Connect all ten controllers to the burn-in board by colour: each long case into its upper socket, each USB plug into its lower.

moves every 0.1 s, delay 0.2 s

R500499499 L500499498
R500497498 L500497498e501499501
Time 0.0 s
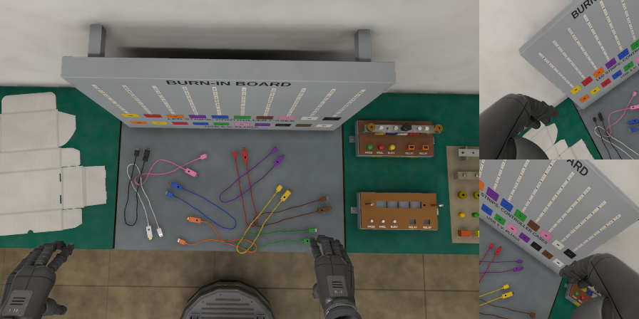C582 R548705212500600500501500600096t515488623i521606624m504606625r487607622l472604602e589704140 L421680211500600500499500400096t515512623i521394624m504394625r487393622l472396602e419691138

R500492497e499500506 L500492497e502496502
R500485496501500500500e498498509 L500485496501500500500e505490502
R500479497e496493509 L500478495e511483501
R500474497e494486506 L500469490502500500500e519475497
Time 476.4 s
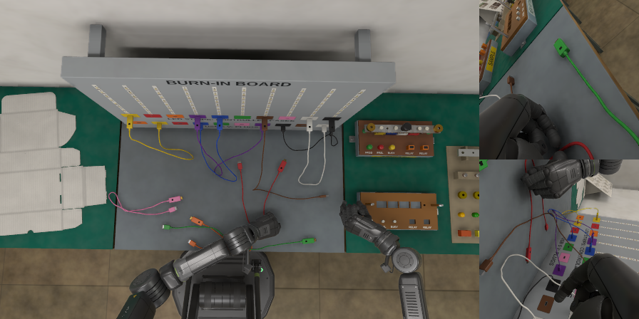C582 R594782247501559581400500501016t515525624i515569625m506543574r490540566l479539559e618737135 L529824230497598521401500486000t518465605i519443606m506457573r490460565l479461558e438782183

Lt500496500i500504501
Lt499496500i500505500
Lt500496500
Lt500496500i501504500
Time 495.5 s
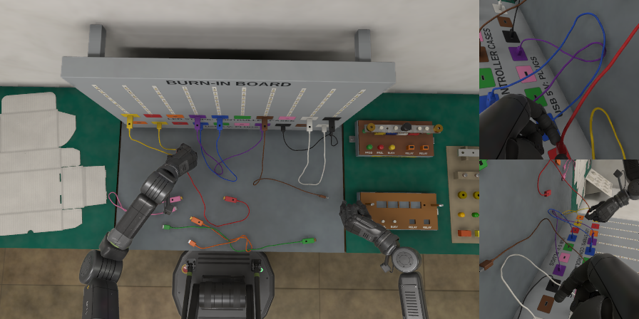C582 R594782248501559581400500501016t515525624i515569625m506543574r490540566l479539559e618738135 L456790290466575556406476474005t518467607i518441608m507454562r490457556l478458551e405766199

L495514521513514490500
L496515522512512489500
L496515522510510491500t501484491i503516489
L497514520508507493500t500489494i502512493l500499499
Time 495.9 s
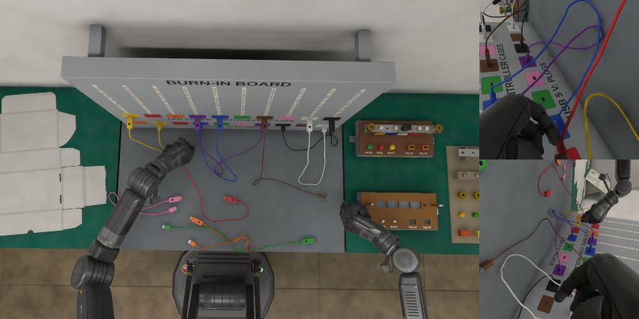C582 R594782248501559581400500501016t515525624i515569625m506543574r490540566l479539559e618738135 L455796299487567573401490491005t518467607i518441608m507454562r490457556l478458551e400766196

L499512517505504496500t500492495i501510494
L500511514t500493496i501509495
L500507510501501499500
hold
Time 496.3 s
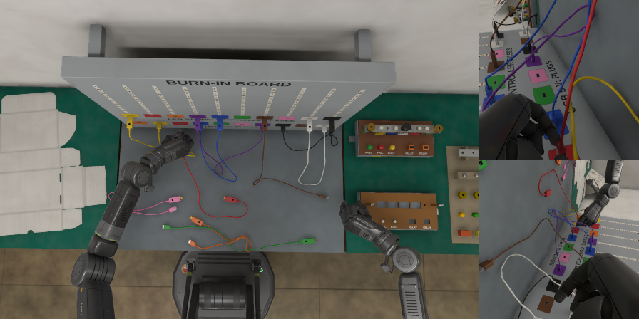C582 R594782248501559581400500501016t515525624i515569625m506543574r490540566l479539559e618738135 L454802307501559581400501501005t517467607i518441608m507454562r490457555l478458550e401765199

hold
L499499499
hold
hold
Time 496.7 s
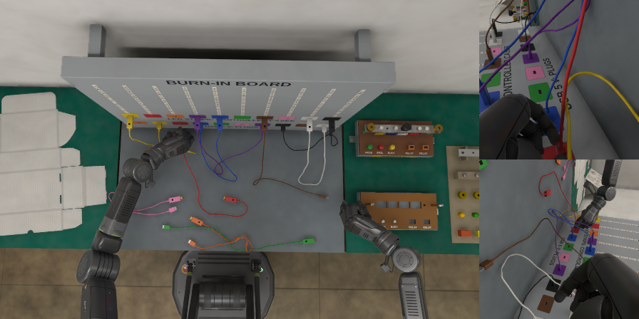C582 R594782248501559581400500501016t515525624i515569625m506543574r490540566l479539559e618738135 L454803310502558581400502501005t517467607i518441608m507454562r490457555l478458550e404765201

hold
hold
L499499499
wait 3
L499499502
L499499504
L500498506
L499499506
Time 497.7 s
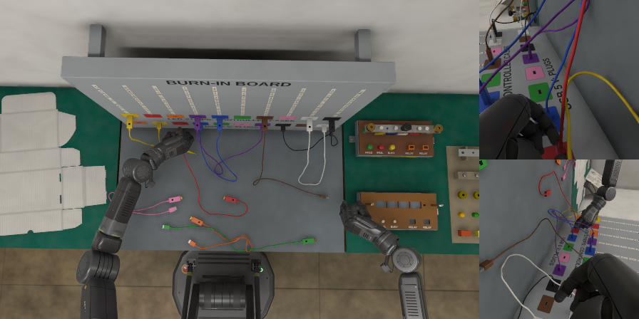C582 R594782248501559581400500501016t515525624i515569625m506543574r490540566l479539559e618738135 L454803310502558581400502501005t517467607i518441608m507454562r490457555l478458550e404765201

L499498505
L499499504
L499499504500500502500
L499500503499500506500
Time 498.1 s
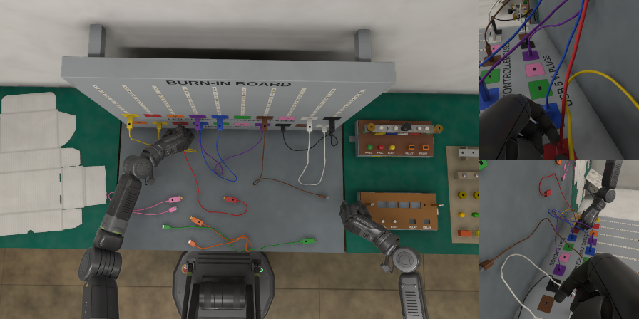C582 R594782248501559581400500501016t515525624i515569625m506543574r490540566l479539559e618738135 L454803312502558581400502501005t517467607i518441608m507454562r490457555l478458550e406764203

L499499503499500509500
L499499504499500509500t500491495i502511493l500501501
L499499505499500501500t500489494i503513492
L498499505499500494500t500487493i503514491
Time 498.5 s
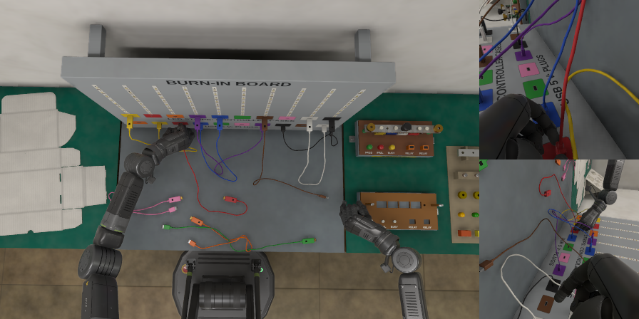C582 R594782247501559581400500501016t515525624i515569625m506543574r490540566l479539559e618738135 L454803313497559581400493502005t518467606i518441608m507454562r490457555l478458550e406762204

L498499504499501496500t501486492i503516490
L499500504499501503500t501484492i501517490
L499500505500500501500t501483491i502518489
L498500506500499496500t501483491
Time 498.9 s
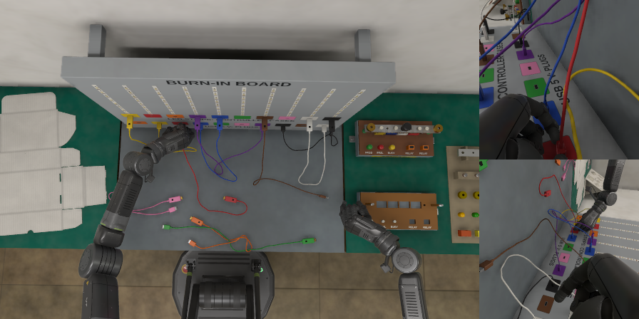C582 R594782247501559581400500501016t515525624i515569625m506543574r490540566l479539559e618738135 L454803314499560580400496503005t517467606i519441608m507454562r490457555l478458551e407762206

L498501506500499496500i504518488
L499500507500500501500
hold
hold
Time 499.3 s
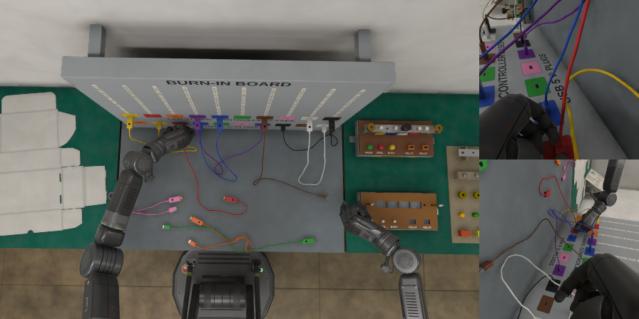C582 R594782247501559581400500501016t515525624i515569625m506543574r490540566l479539559e618738135 L454803314500561580400497502005t518467606i518441608m507454562r490457555l478458551e408761206

hold
L499500503
L499499500
hold
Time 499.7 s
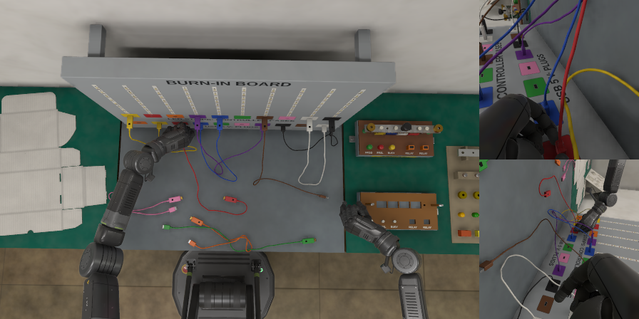C582 R594782247501559581400500501016t515525624i515569625m506543574r490540566l479539559e618738135 L454803314499561580400495503005t519467606i518441608m507454562r490457555l478458551e408761207

L500500500
hold
hold
Lt500491496i502510495
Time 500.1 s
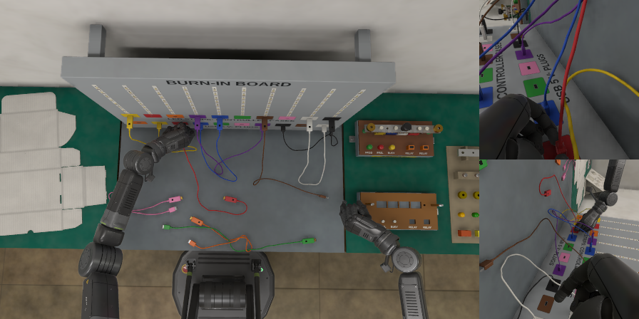C582 R594782248501559581400500501016t515525624i515569625m506543574r490540566l479539559e618738135 L454803314499561580400495502005t518467607i518441608m507454562r490457555l478458551e407761206

Lt501500500i500501500
Lt500501500i500499500
Lt500502500i500498500
Lt500503500i500498500
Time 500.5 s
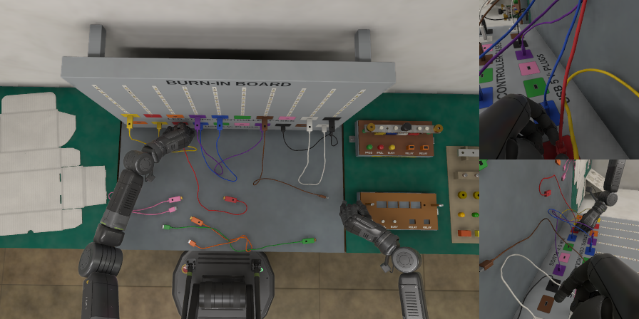C582 R594782248501559581400500501016t515525624i515569625m506543574r490540566l479539559e618738135 L455803314499561580400495502005t519468607i518441608m507454562r490457555l478458551e407761206

Lt500504500i500497500
L499499500t499504500i499495500m500501504r500502504l501502502
Lt499502500m500501506l501502503
Lt499500500m500500506r500502507l501502506
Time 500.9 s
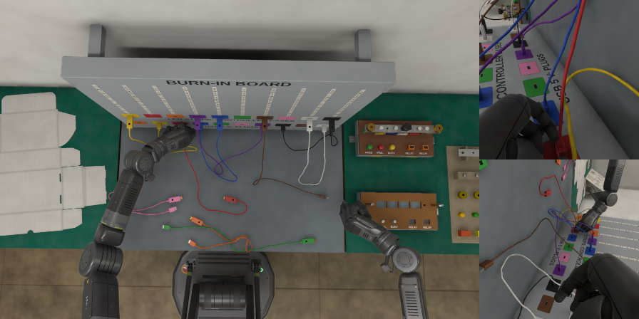C582 R594782248501559581400500501016t515525624i515569625m506543574r490540566l479539559e618738135 L455803314499561580400495502011t519471606i518437608m507455562r490457556l478459551e407761206

Lm499500506
L498500497501500499500m499501505r500500502
L498502492501499498500m500501504r500500502l501500502
L497503489501499497500m500500502r500500502
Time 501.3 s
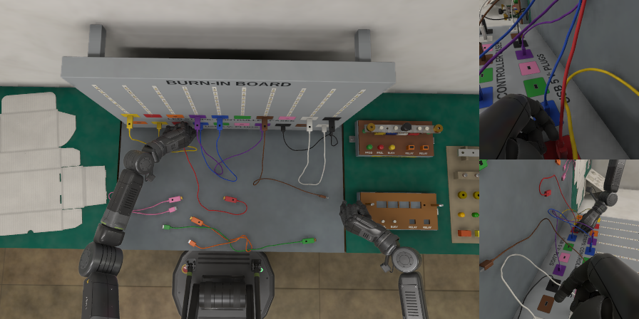C582 R594782248501559581400500501016t515525624i515569625m506543574r490540566l479539559e618738135 L455803314499561580400495502013t518472606i517434608m506456570r490459563l478461557e407761206

L498502488501499497500m500500502l500500502
L498502491501499497500r500500502
L499501495
hold
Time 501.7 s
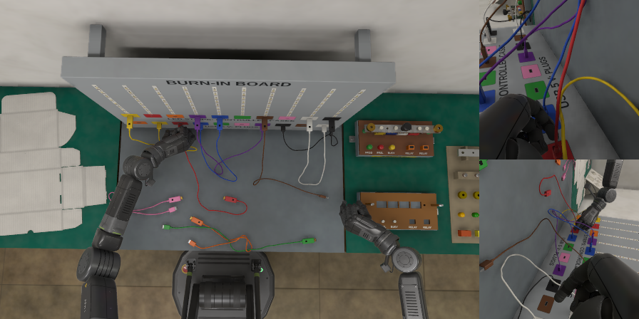C582 R594782248501559581400500501016t515525624i515569625m506543574r490540566l479539559e618738135 L454804310500559581400499501012t518472606i517434608m506457574r490459565l478461559e404764201

hold
hold
L499499499t500495500i501505500
L500498498
Li501505500
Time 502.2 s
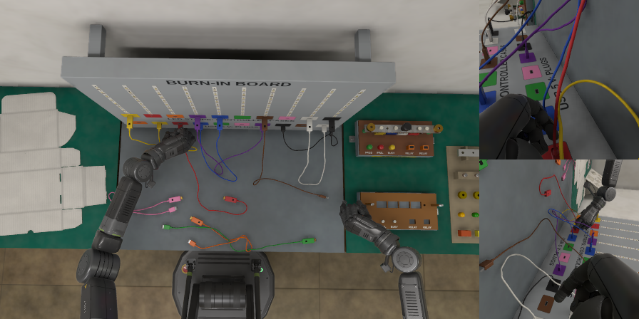C582 R594782248501559581400500501016t515525624i515569625m506543574r490540566l479539559e618738135 L454804310500559581400500501012t518472606i517434608m506457574r490459566l478461560e404765201

L500498499i500505500
L499499501t500499500i500505500
L499499502t500498500i501505500
L499500503t500497500i501506500
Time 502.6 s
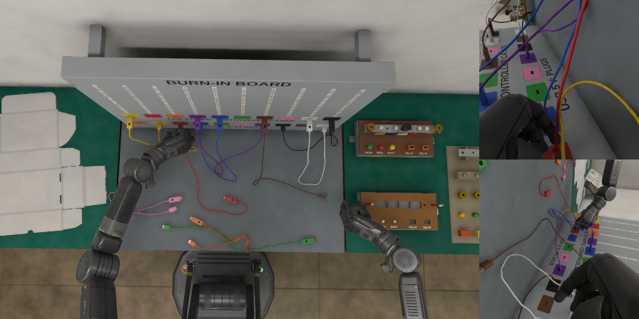C582 R594782248501559581400500501016t515525624i515569625m506543574r490540566l479539559e618738135 L454804309500559581400500501004t518467606i518440608m506457574r490459566l478461560e404765201

L499499504t500497500i501506500
L498500504t500497500i500505499
L498499504t500497500i500501500
L498499506t500495497i501506496m500500499r500500499l501500499
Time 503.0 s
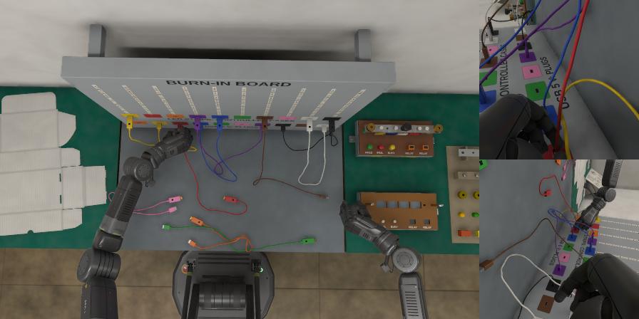C582 R594782248501559581400500501016t515525624i515569625m506543574r490540566l479539559e618738135 L454804311501559580400500501000t518464606i519447608m506457574r490459566l478461560e405764202

L498498508t501488493i503513492m500500497r500500497l501500497
L498498509t502483489i504518487
L498498510t502484491i504516489m500500497r500500497l501500497
L497498510i503515491m500500497r500500497l501499497
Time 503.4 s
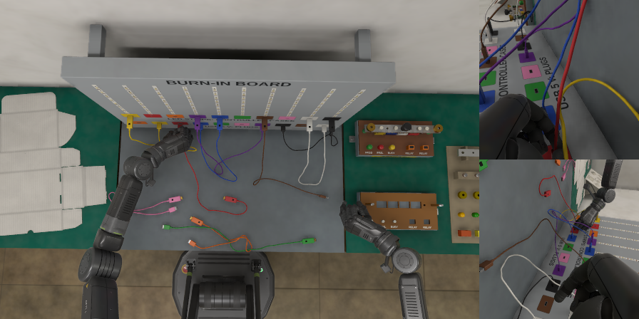C582 R594782247501559581400500501016t515525624i515569625m506543574r490540566l479539559e618738135 L454804311501560580400500501000t518462604i519449606m506457572r490459564l479461558e406764203

L497498511i503514492m500500497
L497497513m500500497r500500497l500500498
L498497514m500500497l500500498
Lt501486493m500500497r500499497l500500498
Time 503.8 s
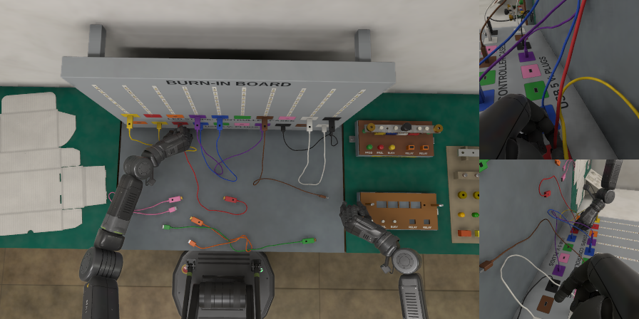C582 R594782247501559581400500501016t515525624i515569625m506543574r490540566l479539559e618738135 L454805311501560580400500501000t519461603i520450605m506456569r490460561l479460555e407764203

hold
Lm500500497r500499498l500499499
hold
hold
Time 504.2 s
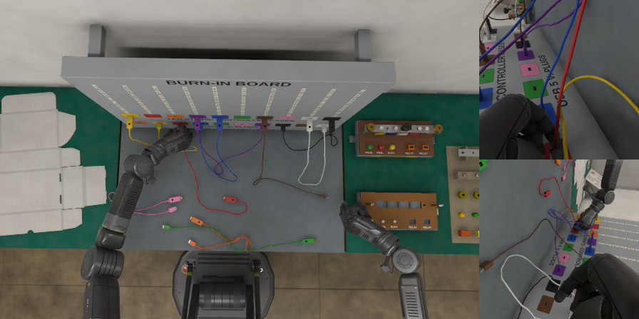C582 R594782247501559581400500501016t515525624i515569625m506543574r490540566l479539559e618738136 L454805313501560580400500501000t519462603i520450605m506456565r490459558l479460552e408763204

L497496505m500499499r499499499l500499499
L497496501
L498496499
L498496498t501485492r500499499
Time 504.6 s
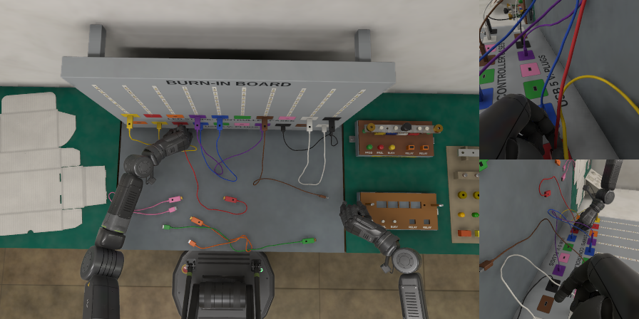C582 R594782247501559581400500501016t515525624i515569625m506543574r490540566l479539559e618738136 L454805312501559581400500501000t519462604i520450605m506456563r490458557l478459551e408763204

Li503515490
L498497500t501484491
hold
hold
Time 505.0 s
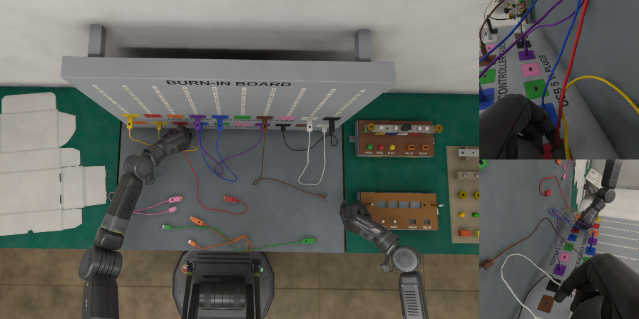C582 R594782248501559581400500501016t515525624i515569625m506543574r490540566l479539559e618738135 L454804312501559581400500501000t518462604i520450606m506455563r490457556l478459551e406764203

hold
Lt502487492i503513491m500500501r500500501l500500501
Lt500496499i500501497m500501505r500501504l500500503
Lt499508502i498487501m500501506r500502508l501502507
Lt499513502i498484501m500501509r500501506l500502504
Lt499515502i498482501r500500503l500501502
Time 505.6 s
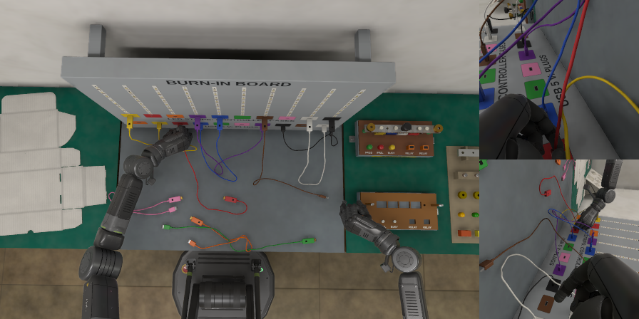C582 R594782248501559581400500501016t515525624i515569625m506543574r490540566l479539559e618738135 L454804312500559581400500501000t518462605i519448606m506456566r490458558l478459553e406764203

L499500500t499512502i499487501m500500505r500500502l500500502
Lt499504500i499496500r500500502
Lt500499500i500501500
L499496494i500503500r500501501l501500501
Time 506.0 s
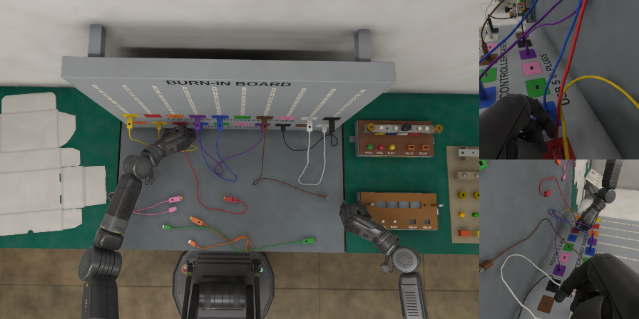C582 R594782248501559581400500501016t515525624i515569625m506543574r490540566l479539559e618738135 L454804312500559581400500501018t517476607i517429607m506457573r490459563l478460557e406764203

L499490485r500501501
L496483475499500498500e473501483
L491477467497500496500l500500501
L481473462493500493500
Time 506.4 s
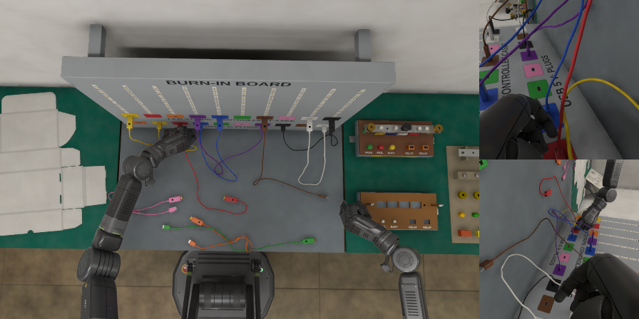C582 R594782248501559581400500501016t515525624i515569625m506543574r490540566l479539559e618738135 L454802310500559581400500501017t517475607i517431607m506457574r490460565l479461559e404764201

L470472462490501490500
L461473463488501488500
L456474466487500487500
L453475467486500487500
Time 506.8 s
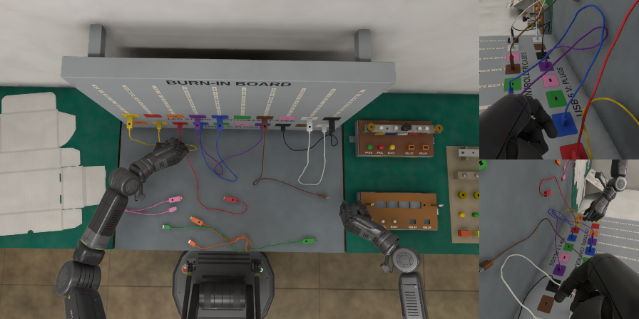C582 R594782248501559581400500501016t515525624i515569625m506543574r490540566l479539559e618738135 L448793296505565576400508500016t517475607i517431607m506457574r490460566l479461560e389763192

L453476468487500488500
L452476467490501490500
L451477468493500493500
L449481468497500497500
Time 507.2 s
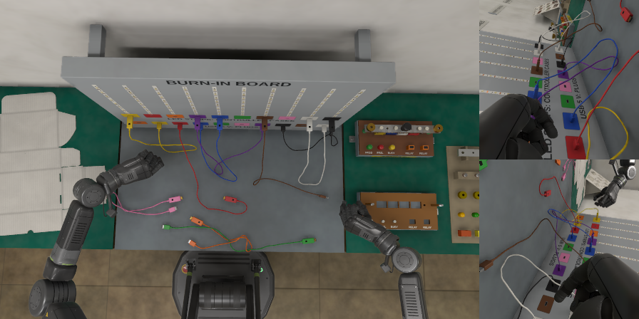C582 R594782248501559581400500501016t515525624i515569625m506543574r490540566l479539559e618738135 L431784283517575564403524498016t517475607i517431607m506457574r490460566l479461560e375757181

L448487470501500501500
L446494471505501505500
L445500473509500508500
L445506474511500511500e485483460
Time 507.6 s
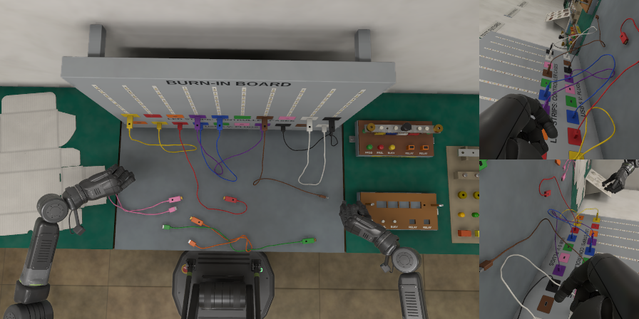C582 R594782248501559581400500501016t515525624i515569625m506543574r490540566l479539559e618738135 L412777270521577560404529496016t517475607i517431607m506457574r490460566l479461560e364750168

L445509476513500513500e490487461
L446510477513500513500e496494464
L448511478512500512500e502503468
L453510481510500510500e505507474
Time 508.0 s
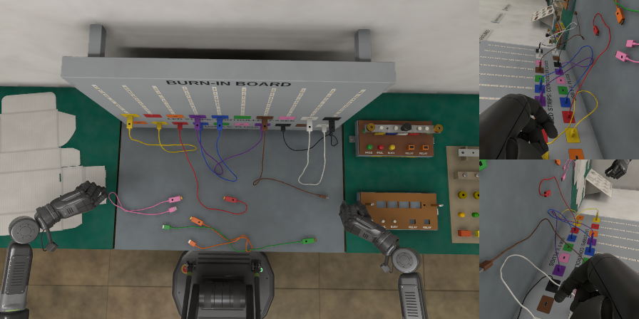C582 R594782247501559581400500501016t515525624i515569625m506543574r490540566l479539559e618738135 L391778259511570571401516500016t517475607i517431607m506457574r490460566l479461560e358743152

L460509484507500508500e505507481
L473506490504499505500e504505488
L486504495e502502494
L496501500501500501500
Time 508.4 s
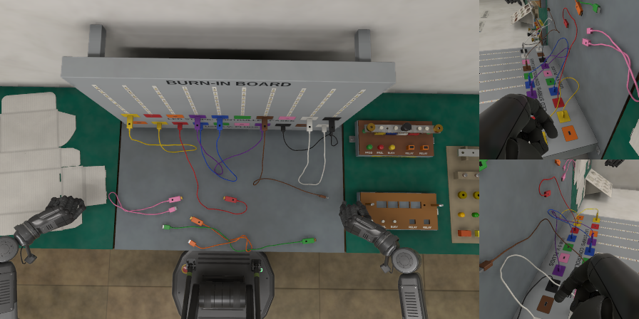C582 R594782247501559581400500501016t515525624i515569625m506543574r490540566l479539559e618738135 L372781251503560580400502502016t517475607i517431607m506457574r490460566l479461560e359745141

hold
L501500501500500500500
B500499500
B501492500
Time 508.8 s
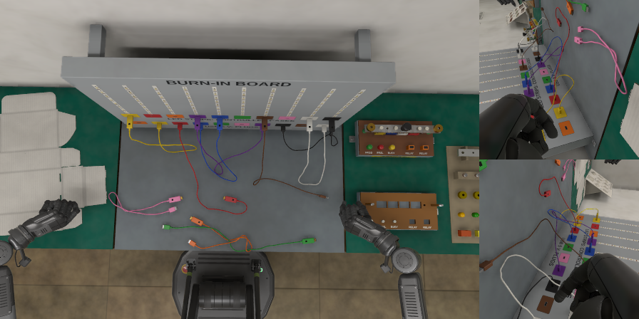C582 R594782247501559581400500501016t515525624i515569625m506543574r490540566l479539559e618737135 L368782250501558581400500502016t517475607i517431607m506457574r490460566l479461560e360746140

B503478500
B506463500
B508452500
B508448500
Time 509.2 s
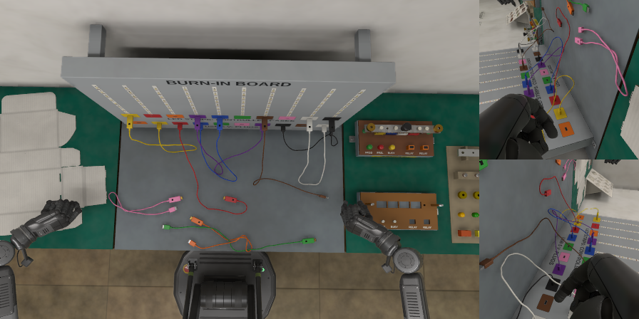C582 R598781248501559581400501501016t515525624i515569625m506543574r490540566l479539559e626738137 L372783250501558581400501501016t517475607i517431607m506457574r490460566l479461560e368746141

B508450501
B506460501
B504474500
L493502501
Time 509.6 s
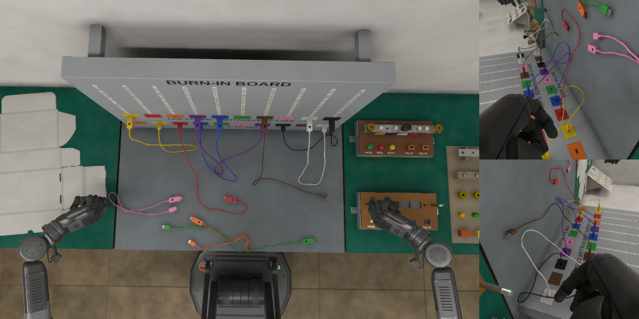C582 R620783251500559581400499501016t515525624i515569625m506543574r490540566l479539559e642738139 L394781254501559581400499501016t517475607i517431607m506457574r490460566l479461560e384746143

hold
hold
hold
hold
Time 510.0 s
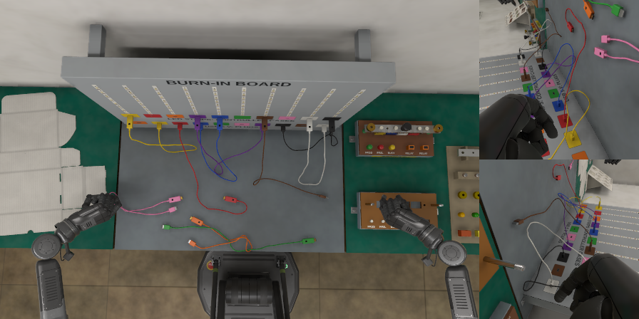C582 R625782252501559581400500501016t515525624i515569625m506543574r490540566l479539559e649737140 L399782255501559581400500501016t517475607i517431607m506457574r490460566l479461560e391746145

hold
hold
hold
hold
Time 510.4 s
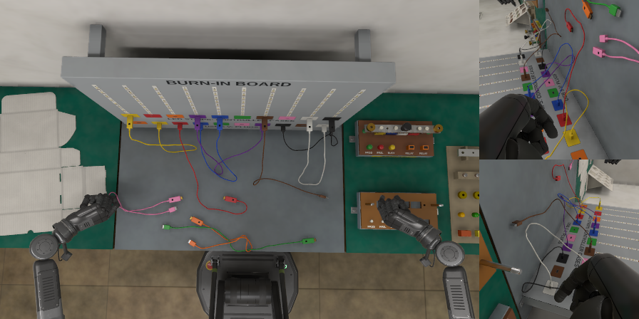C582 R624782252501559581400500501016t515525624i515569625m506543574r490540566l479539559e649737140 L399782254501559581400500501016t517475607i517431607m506457574r490460566l479461560e391746144

hold
hold
Li500500501
Lt500503505i499496507
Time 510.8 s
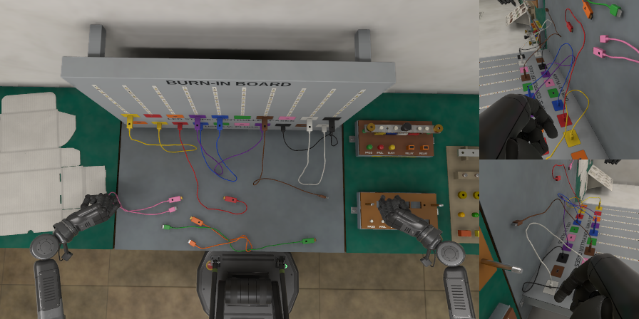C582 R624782252501559581400500501016t515525624i515569625m506543574r490540566l479539559e649738140 L399782254501559581400500501016t517475607i517431607m506457574r490460566l479461560e391746144

Lt501513514i498484515
Lt501525517i498471515
Lt499531510i499473508
Lt499524502i501485501
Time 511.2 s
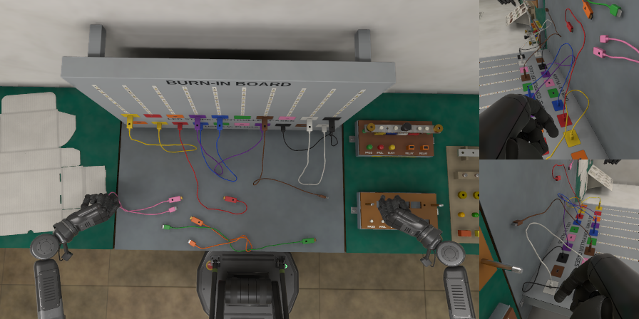C582 R625782252501559581400500501016t515525624i515569625m506543574r490540566l479539559e649738140 L399782255501559581400500501024t517479613i516424616m506457574r490460566l479461560e391746144

Lt498512499i501493499
Lt498505499
hold
hold
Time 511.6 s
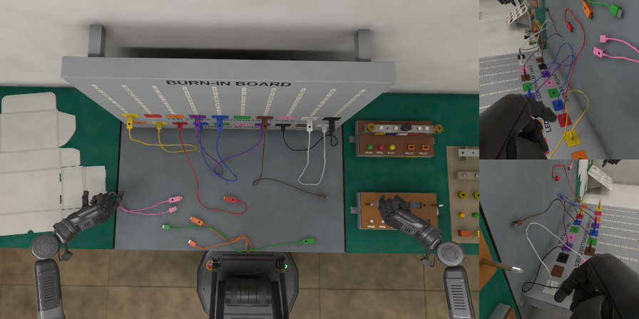C582 R624782252501559581400500501016t515525624i515569625m506543574r490540566l479539559e649737140 L399782255501559581400500501070t516511623i515395624m506457574r490460566l479461560e391746144

L511502504t500492501i500503501
L523504508t500487502i500508502
L535507512t500485501i500511501
L542508515t500488500i500512500e501504509
L550510516t500490500i500511500e501504513
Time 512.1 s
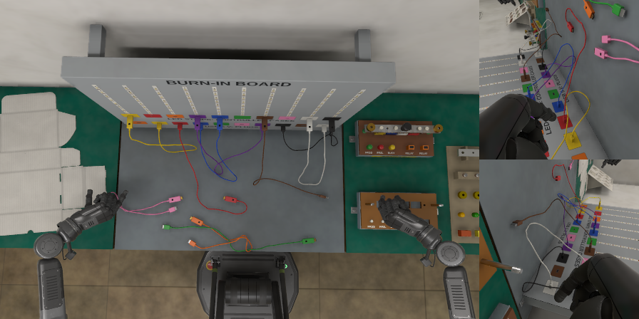C582 R624782252501559581400500501016t515525624i515569625m506543574r490540566l479539559e649737140 L403783256501559581400500501062t515505624i515398625m506457574r490460566l479461560e391747145

L554510517t500488500i500512500
L557511518t500486500i500513500
L557511519500500500500t500488500i500511500
L551511517498498502500t500491500i500512500
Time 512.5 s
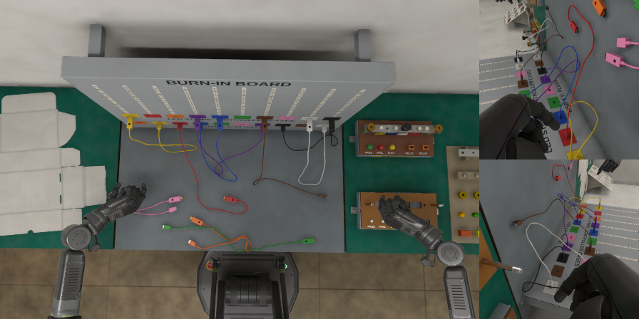C582 R625782252501559581400500501016t515525624i515569625m506543574r490540566l479539559e649737140 L421787262501559581400500501040t515490625i515414626m506457574r490460566l479461560e392748150

L545510514496495503500t500500499i500504500
L540508511494492505500t501488497i501514497m500500498r500500498l500500498
L538507510492489507500t500498500i500503500m500499500r500500501l500501500
L536506508490487508500t499498501r500500501
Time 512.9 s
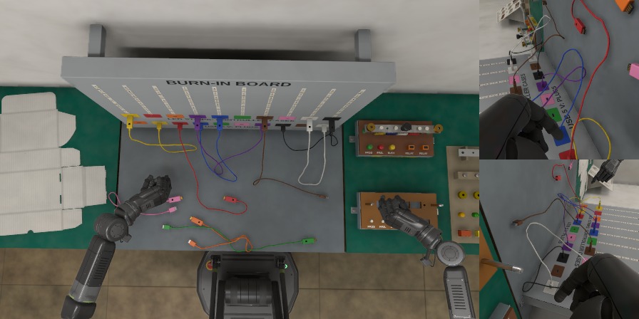C582 R625782252501559581400500501016t515525624i515569625m506543574r490540566l479539559e649737140 L441791268497561579400497498021t515478624i515428626m506457574r490460566l479461560e394752159

L535506506489484508500t500494499i500507499m499500500r500499500l501500500
L533506502488483508500t500501500i500499500m500500501r500499500l501500500
L532506499488483507500i499498500r500500501e545532525
L531505496489483506500i499495501r500501501
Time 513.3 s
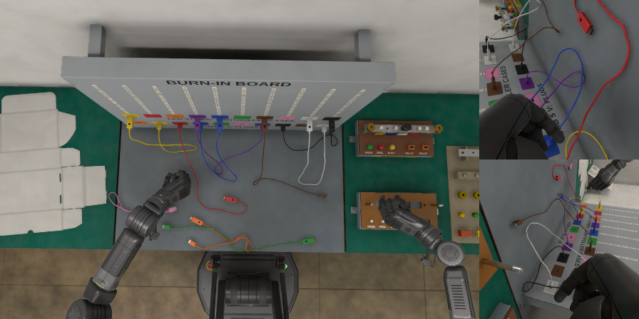C582 R625782252501559581400500501016t515525624i515569625m506543574r490540566l479539559e649737140 L455794271478569569402486483013t515473624i516433625m506456574r490460566l479461559e403762170

L532506493490482504500
L531506491492480503500
L531507489493480502500
L532506488495480501500
